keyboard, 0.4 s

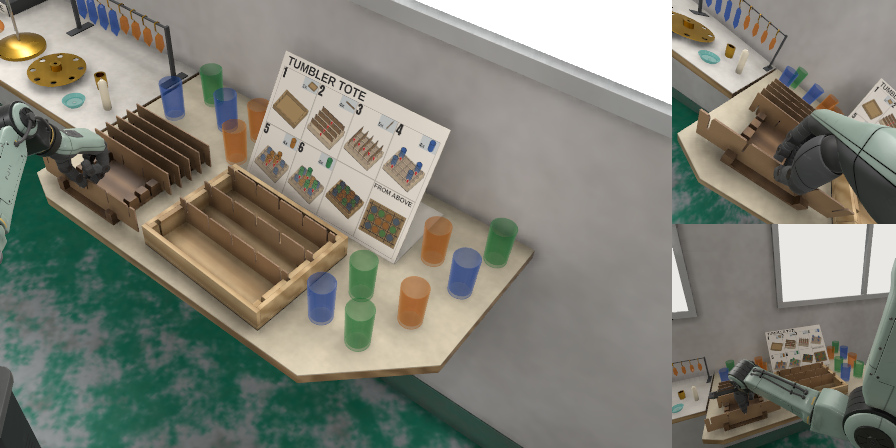R -497 1087 1178, 0 100 0, 62 0 78, 0, tips 19 48 148, 31 65 150, 8 65 149, -13 48 76. Base. Camera 1160, 3 72 70, 100 -3 0

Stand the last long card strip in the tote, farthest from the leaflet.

> r54 thumb 0 0 1 ring 0 1 -4
